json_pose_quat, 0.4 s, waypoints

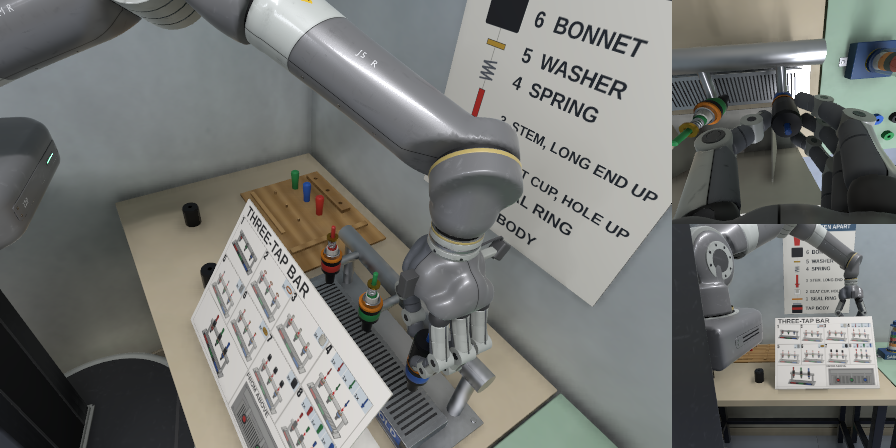R 707 -308 218, 1 -7 -100, 20 -98 7, 36, tips 0 -27 175, 30 22 176, 0 32 178, -30 21 176. Camera 473 -584 703, 22 73 -65, 97 -24 6
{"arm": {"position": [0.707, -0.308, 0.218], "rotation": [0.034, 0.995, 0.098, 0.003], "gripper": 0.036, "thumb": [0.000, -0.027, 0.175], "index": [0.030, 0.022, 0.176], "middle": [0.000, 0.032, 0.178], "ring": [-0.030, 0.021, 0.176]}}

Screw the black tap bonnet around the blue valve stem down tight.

{"arm": {"position": [0.709, -0.309, 0.218], "rotation": [0.033, 0.964, -0.265, -0.009], "gripper": 0.021, "thumb": [0.000, -0.022, 0.174], "index": [0.030, 0.023, 0.177], "middle": [0.000, 0.024, 0.177], "ring": [-0.030, 0.022, 0.177]}}
